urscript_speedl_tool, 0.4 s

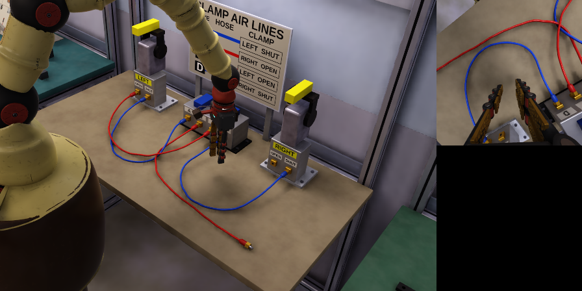R 53 933 1185, -1 100 -1, -34 0 94, 32. Base. Camera 1901, 3 60 80, 100 -5 0

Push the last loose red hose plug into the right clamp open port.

speedl(in_tool([0.012, -0.199, 0.002, -0.01, -0.03, 0.68]), a=5)
rq_move(194)
set_base([0.000, 0.000, 0.000])
